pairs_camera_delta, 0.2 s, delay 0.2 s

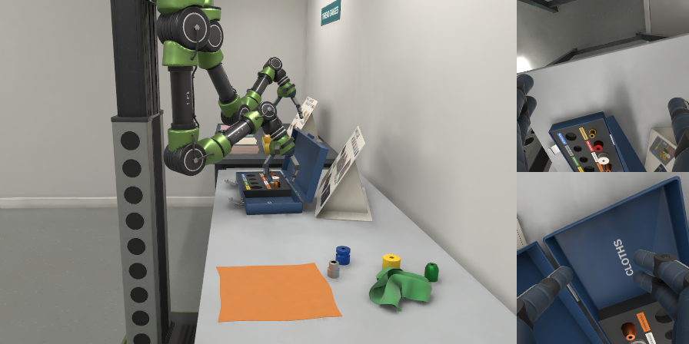R 79 22 1626, -4 97 23, -98 -8 17, 59, tips 0 -39 146, 12 37 146, -12 37 147. L 132 -272 2191, -1 97 24, 96 8 -25, 126, tips 0 75 145, 12 -74 147, -12 -74 147. Base. Camera 1351, 1 -97 -24

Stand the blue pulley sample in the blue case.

R: position x=+13 y=+25 z=-98 rotation rx=+0.5 ry=+10.0 rz=+0.9 grip=+1 thumb thumb_x=+0 thumb_y=+0 thumb_z=+0 index index_x=+0 index_y=+0 index_z=+0 middle middle_x=+0 middle_y=+0 middle_z=+0 | L: position x=+0 y=+0 z=+0 rotation rx=+0.1 ry=+0.0 rz=+0.0 | base forward=+0 left=+0 turn_left=+0.0
